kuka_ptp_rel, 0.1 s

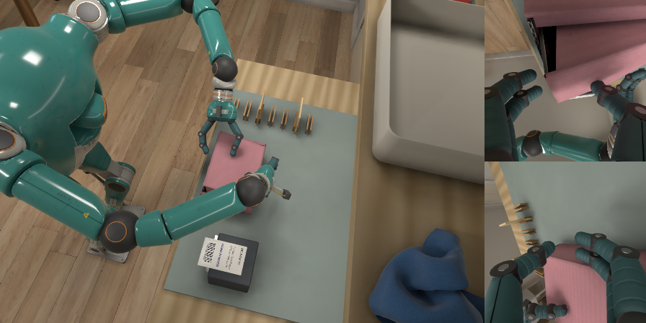R joints 94 39 -50 60 98 -64 135, 685 -10 903, 19 67 -72, -16 -70 -69, 25, tips 0 -22 145, 12 20 146, -12 20 147. L joints 94 67 -70 107 -72 41 47, 520 34 905, 12 -72 -68, 98 0 18, 66, tips 0 42 146, 12 -44 146, -12 -38 146. Torso joints 406. Base. Camera 658 -561 1828, -6 53 -85, 97 22 7

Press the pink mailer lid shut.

R: PTP_REL {A1 0.17, A2 4.40, A3 -1.37, A4 7.57, A5 -3.94, A6 -0.26, A7 3.90}
R: GRIP(27.7)
L: PTP_REL {A1 -0.52, A2 -0.20, A3 0.20, A4 -0.38, A5 0.88, A6 0.19, A7 -0.43}
L: GRIP(75.7)
L: SET_thumb({thumb_x 0.0, thumb_y 1.2, thumb_z 0.0})
L: SET_index({index_x 0.0, index_y 2.2, index_z 0.0})
